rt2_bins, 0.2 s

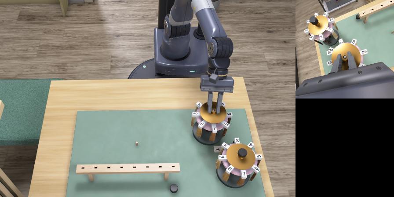R 626 88 171, 56 -4 -83, -8 -100 0, 19. Base. Camera 1304 -160 1144, -60 1 -80, 1 100 0

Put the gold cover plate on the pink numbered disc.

0 128 128 125 128 128 128 224 128 128 128
